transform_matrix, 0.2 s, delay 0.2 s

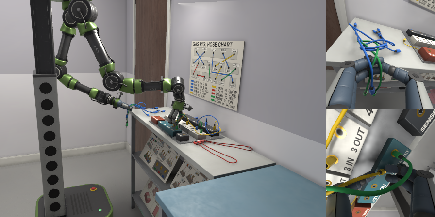R 534 -408 896, -22 -6 -97, -80 -56 22, 18, tips 0 -18 129, 12 17 130, -12 17 131. L 427 38 890, 90 -17 -40, -10 -98 19, 0, tips 0 4 129, 12 -2 131, -12 -3 130. Base. Camera -108 -1627 1334, 41 88 -24, 91 -41 3
right matrix: 0.555 -0.801 -0.225 0.534 -0.828 -0.557 -0.060 -0.408 -0.077 0.220 -0.973 0.896; gripper: 0.018; thumb: 0.000 -0.018 0.129; index: 0.012 0.017 0.130; middle: -0.012 0.017 0.131
left matrix: 0.426 -0.098 0.899 0.427 0.130 -0.977 -0.168 0.038 0.895 0.189 -0.404 0.890; gripper: 0.000; thumb: 0.000 0.004 0.129; index: 0.012 -0.002 0.131; middle: -0.012 -0.003 0.130
base: 0.000 0.000 0.000

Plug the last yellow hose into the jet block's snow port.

right gripper: 0.002; thumb: 0.000 -0.010 0.129; index: 0.012 0.008 0.130; middle: -0.012 0.008 0.131
left matrix: 0.426 -0.098 0.899 0.427 0.131 -0.977 -0.168 0.039 0.895 0.190 -0.403 0.890; thumb: 0.000 -0.003 0.125; index: 0.012 0.003 0.127; middle: -0.012 0.003 0.128
